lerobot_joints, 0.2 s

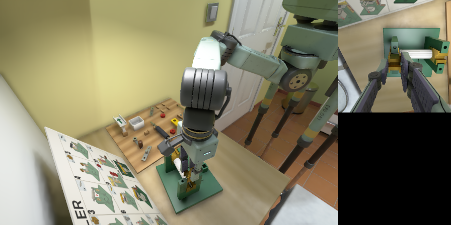R joints 15 111 -92 74 -69 94 53, 772 241 147, 1 0 -100, 12 -99 0, 21. Torso joints 587. Base. Camera 895 455 532, -22 -75 -62, -96 29 -1
{"j1.pos": 14.6, "j2.pos": 111.5, "j3.pos": -92.4, "j4.pos": 73.7, "j5.pos": -69.0, "j6.pos": 93.6, "j7.pos": 52.6, "grip.pos": 18, "t1.pos": 587.2, "forward.pos": 0.0, "left.pos": 0.0, "turn_left.pos": 0.0}

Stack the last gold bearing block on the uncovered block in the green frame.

{"j1.pos": 14.4, "j2.pos": 111.0, "j3.pos": -92.7, "j4.pos": 73.4, "j5.pos": -69.0, "j6.pos": 93.6, "j7.pos": 52.5, "grip.pos": 0, "t1.pos": 587.2, "forward.pos": 0.0, "left.pos": -0.1, "turn_left.pos": 0.0}
